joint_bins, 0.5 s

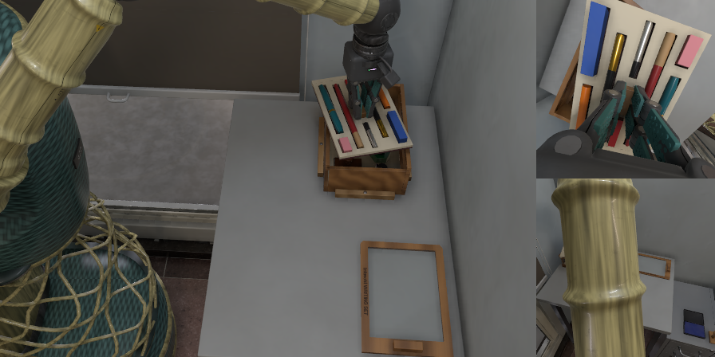R joints 143 -12 25 88 -8 -55 109, 754 109 138, 0 0 -100, -98 -22 0, 11. Torso joints 481. Camera 592 -820 1074, -2 62 -78, 100 1 -1

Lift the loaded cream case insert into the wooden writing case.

123 122 120 120 138 127 170 1 128
